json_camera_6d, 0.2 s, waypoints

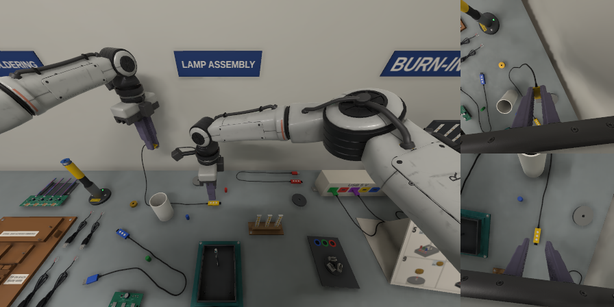R -65 139 562, 0 75 66, -4 -66 75, 36. L -280 -33 555, -1 75 66, 32 -62 71, 15. Base. Head 0 41. Camera 561, 0 -75 -66
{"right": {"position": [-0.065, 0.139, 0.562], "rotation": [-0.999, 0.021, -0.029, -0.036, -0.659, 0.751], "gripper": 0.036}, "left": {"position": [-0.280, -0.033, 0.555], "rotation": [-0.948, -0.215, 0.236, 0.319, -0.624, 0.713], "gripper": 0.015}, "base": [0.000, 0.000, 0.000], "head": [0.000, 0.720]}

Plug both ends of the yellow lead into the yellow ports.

{"right": {"position": [-0.064, 0.143, 0.566], "rotation": [-0.999, 0.021, -0.029, -0.036, -0.659, 0.751], "gripper": 0.030}, "left": {"position": [-0.280, -0.033, 0.555], "rotation": [-0.948, -0.215, 0.236, 0.319, -0.624, 0.713], "gripper": 0.000}, "base": [0.000, 0.000, 0.000], "head": [0.001, 0.720]}
